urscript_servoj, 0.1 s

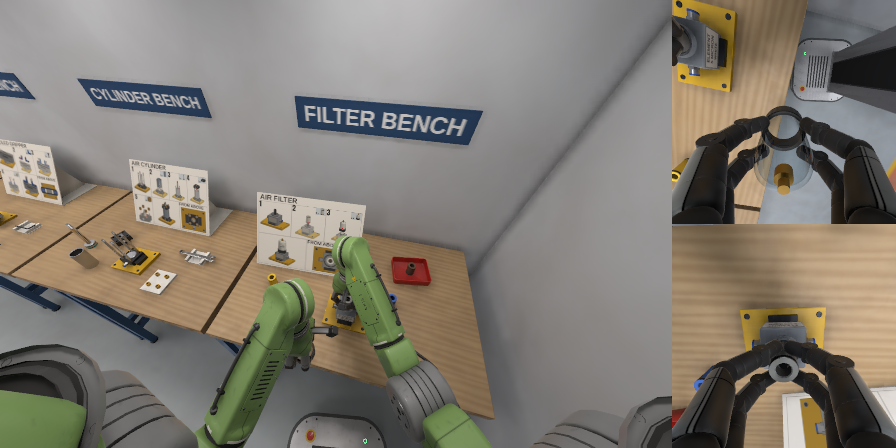R joints -27 -10 58 64 122 145 70, 451 -7 100, 0 0 -100, 18 98 0, 1, tips 19 -9 146, 18 8 145, -18 12 147, -18 -12 147. L joints -24 -61 80 99 110 160 135, 290 105 151, 0 0 -100, -100 -1 0, 32, tips 18 24 146, 18 -24 146, -18 -25 146, -18 23 146. Torso joints 839. Base. Camera 113 6 789, 70 5 -71, 7 -100 0
servoj([-0.4739, -0.1767, 1.0127, 1.1104, 2.1266, 2.5382, 1.2137]) # right
rq_move(253) # right
set_thumb([0.019, -0.009, 0.146]) # right
set_index([0.018, 0.008, 0.145]) # right
set_middle([-0.018, 0.012, 0.147]) # right
set_ring([-0.018, -0.012, 0.147]) # right
servoj([-0.4212, -1.0666, 1.3882, 1.7202, 1.9141, 2.7872, 2.3496]) # left
rq_move(189) # left
set_thumb([0.018, 0.024, 0.146]) # left
set_index([0.018, -0.024, 0.146]) # left
set_middle([-0.018, -0.025, 0.146]) # left
set_ring([-0.018, 0.023, 0.146]) # left
set_torso([0.839])
set_base([0.000, 0.000, 0.0000])

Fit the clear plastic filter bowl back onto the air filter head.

servoj([-0.4731, -0.1790, 1.0105, 1.1122, 2.1287, 2.5361, 1.2145]) # right
rq_move(8) # right
set_thumb([0.018, -0.075, 0.147]) # right
set_index([0.018, 0.074, 0.147]) # right
set_middle([-0.018, 0.073, 0.147]) # right
set_ring([-0.018, -0.074, 0.146]) # right
servoj([-0.4209, -1.0666, 1.3899, 1.7186, 1.9137, 2.7877, 2.3488]) # left
rq_move(220) # left
set_thumb([0.017, 0.006, 0.140]) # left
set_index([0.021, 0.001, 0.136]) # left
set_middle([-0.015, 0.001, 0.136]) # left
set_ring([-0.015, -0.001, 0.137]) # left
set_base([0.000, 0.000, 0.0002])
